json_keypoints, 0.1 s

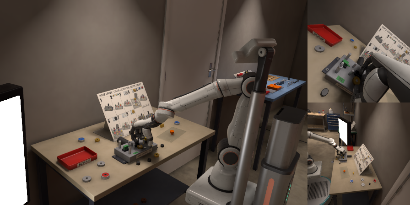R 505 153 53, 5 -1 -100, 99 -11 5, 26, tips 23 33 154, 23 99 156, 9 63 103, -14 58 88, -30 54 80. Base. Camera -326 1218 794, 55 -77 -34, -80 -60 6
{"arm": {"points": [498.6, 153.6, 172.5, 482.2, 155.4, 51.5, 528.2, 150.5, 54.0], "thumb": [23.4, 33.2, 154.4], "index": [23.4, 99.2, 156.5], "middle": [8.5, 62.5, 103.1], "ring": [-14.2, 57.7, 87.8], "little": [-30.2, 54.5, 80.2]}, "base": [0.0, 0.0, 0.000]}

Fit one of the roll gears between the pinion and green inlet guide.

{"arm": {"points": [498.6, 153.5, 172.5, 482.4, 155.3, 51.4, 528.0, 150.5, 54.0], "thumb": [23.5, 33.4, 154.4], "index": [23.2, 99.3, 156.4], "middle": [8.3, 61.8, 104.6], "ring": [-14.2, 57.7, 90.8], "little": [-29.2, 54.5, 83.2]}}
